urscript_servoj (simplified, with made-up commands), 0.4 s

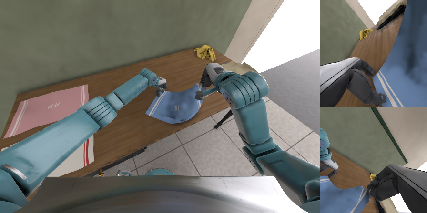R joints 31 24 -25 140 -1 -99 36, 486 -189 1051, 42 -3 -91, 91 -6 42, 0, tips 15 38 124, 22 49 125, 4 46 124. L joints 62 -2 -54 43 36 -48 8, 637 -8 829, 1 -1 -100, -86 50 -2, 62, tips 15 -8 124, 21 -85 125, 4 -85 126. Torso joints 323. Base. Head 0 55. Camera 135 0 1368, 57 0 -82, 0 -100 0
right: servoj([0.5494, 0.4103, -0.4441, 2.4362, -0.0168, -1.7212, 0.6216])
right: rq_move(255)
right: set_thumb([0.015, 0.038, 0.124])
right: set_index([0.022, 0.049, 0.125])
right: set_middle([0.004, 0.046, 0.124])
left: servoj([1.0771, -0.0373, -0.9485, 0.7588, 0.6357, -0.8396, 0.1323])
left: rq_move(90)
left: set_thumb([0.015, -0.008, 0.124])
left: set_index([0.021, -0.085, 0.125])
left: set_middle([0.004, -0.085, 0.126])
set_torso([0.323])
set_base([0.000, 0.000, 0.0000])
set_head([-0.0013, 0.9596])

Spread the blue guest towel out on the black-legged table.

right: servoj([0.5471, 0.4108, -0.4446, 2.4351, -0.0180, -1.7184, 0.6227])
right: set_thumb([0.020, 0.077, 0.104])
right: set_index([0.018, 0.023, 0.111])
right: set_middle([0.005, 0.036, 0.117])
left: servoj([1.1060, -0.0347, -1.0276, 0.7258, 0.6933, -0.8050, 0.1619])
left: set_index([0.021, -0.086, 0.125])
